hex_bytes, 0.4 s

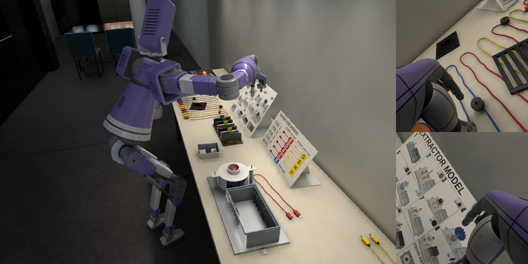R 296 611 1495, 0 100 0, 71 0 71, 45, tips 15 6 124, 15 88 125, 7 43 74, -10 40 66. L -107 817 2081, 0 100 0, -100 0 -3, 25, tips 15 -19 124, 15 -75 126, 6 -44 74, -10 -40 66. Base. Camera 883, -3 49 87, 100 6 0

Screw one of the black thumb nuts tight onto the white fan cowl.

80080080080080080086780080080080080080080080080080080080088370C9208037FF81ABC4800800800800800800800800800800800800800800800
